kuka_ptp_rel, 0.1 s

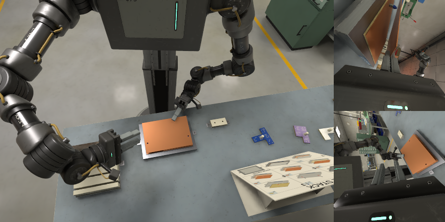R joints 79 24 -92 75 -63 57 90, 470 -50 1125, -60 70 -40, 50 -6 -86, 26. L joints -6 30 -91 99 64 7 113, 267 89 888, 87 -46 -15, 19 4 98, 1. Torso joints 905. Base. Camera 711 63 1717, -51 -1 -86, -3 100 0

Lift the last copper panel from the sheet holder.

R: PTP_REL {A1 0.78, A2 0.89, A3 -1.59, A4 0.38, A5 0.05, A6 -0.25, A7 -2.89}
L: PTP_REL {A1 -0.03, A2 -0.11, A3 0.03, A4 -0.23, A5 -0.01, A6 0.07, A7 0.10}
L: GRIP(0.2)
